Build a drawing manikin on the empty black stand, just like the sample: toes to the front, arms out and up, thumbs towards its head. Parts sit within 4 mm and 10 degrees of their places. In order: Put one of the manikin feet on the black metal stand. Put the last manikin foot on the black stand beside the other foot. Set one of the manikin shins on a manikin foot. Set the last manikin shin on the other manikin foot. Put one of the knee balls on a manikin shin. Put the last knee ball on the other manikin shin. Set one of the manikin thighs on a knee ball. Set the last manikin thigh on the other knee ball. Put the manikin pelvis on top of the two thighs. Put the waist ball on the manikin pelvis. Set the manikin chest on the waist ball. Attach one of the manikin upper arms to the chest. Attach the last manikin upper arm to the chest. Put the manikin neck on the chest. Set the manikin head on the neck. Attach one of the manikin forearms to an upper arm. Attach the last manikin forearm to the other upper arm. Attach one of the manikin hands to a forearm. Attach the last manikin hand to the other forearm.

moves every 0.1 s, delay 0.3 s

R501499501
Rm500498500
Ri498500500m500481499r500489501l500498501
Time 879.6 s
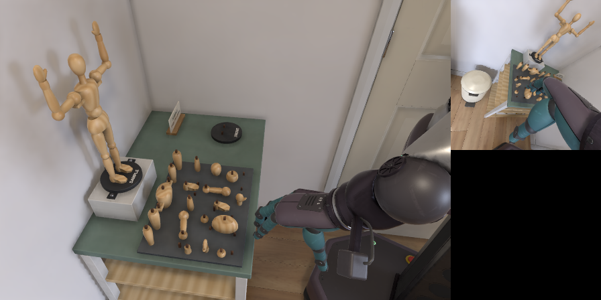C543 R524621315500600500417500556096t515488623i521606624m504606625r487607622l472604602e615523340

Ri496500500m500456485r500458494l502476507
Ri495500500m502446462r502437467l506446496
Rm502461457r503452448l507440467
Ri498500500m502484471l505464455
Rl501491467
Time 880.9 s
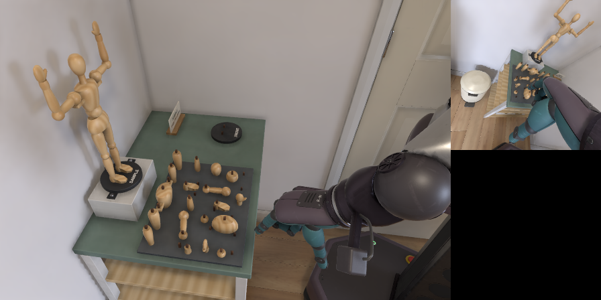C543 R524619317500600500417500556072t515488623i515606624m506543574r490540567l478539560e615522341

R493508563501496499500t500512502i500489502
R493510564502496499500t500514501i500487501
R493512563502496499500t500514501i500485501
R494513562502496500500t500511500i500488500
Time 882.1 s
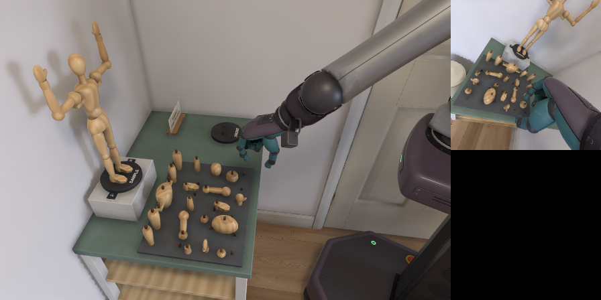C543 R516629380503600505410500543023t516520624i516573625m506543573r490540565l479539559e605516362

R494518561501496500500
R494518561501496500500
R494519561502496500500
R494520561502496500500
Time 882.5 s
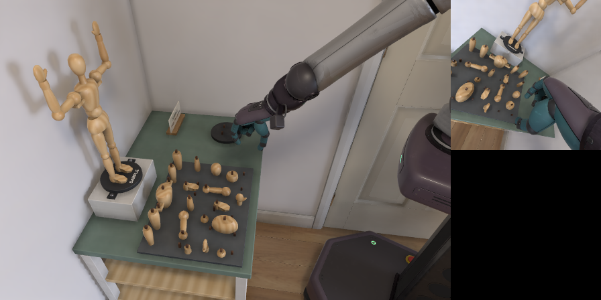C543 R513635402503600508408500538029t515516624i515578625m506543574r490540566l479539560e596519373

R494520560502496500500
R494520560502496500500
R494521560501496500500
R494522560501496500500
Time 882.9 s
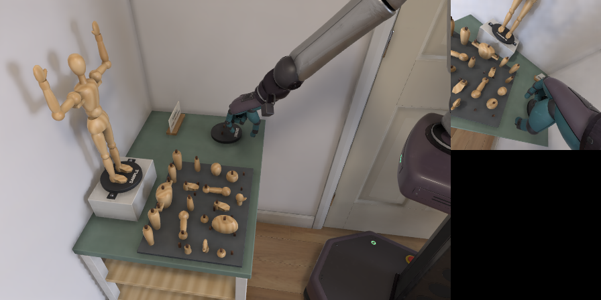C543 R510643424504599510406500533029t515516624i515578625m506543574r490540566l479539560e588523391

R494522560501496500500
R494523560502495500500
R494524559502496501500
R494525559502496501500
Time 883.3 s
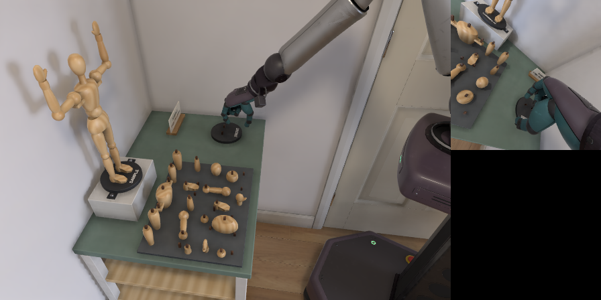C543 R508651446504599512404501528029t515516624i515578625m506543574r490540566l479539560e585531414

R494526557502496501500
R494528557502496500500
R495529553502496500500
R496530548501496500500
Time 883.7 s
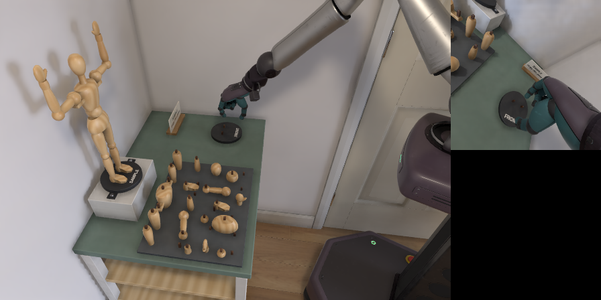C543 R505660467504599514403501523029t515516624i515578625m506543574r490540566l479539560e589545437

R498527536501497501500
R499524523
R499516511
hold
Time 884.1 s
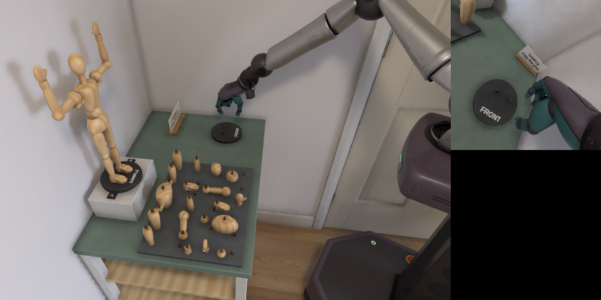C543 R502671487504599516402501518029t515516624i515578625m506543574r490540566l479539560e595565455

hold
R501499500
hold
hold
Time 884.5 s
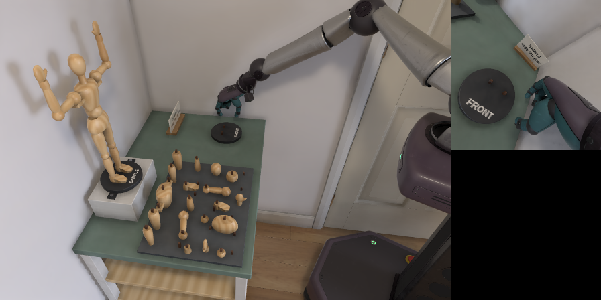C543 R502678494503599516401500516029t515516624i515578625m506543574r490540566l479539560e596575459

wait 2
R501499499
hold
R501498499
hold
R501499499
hold
R501502499
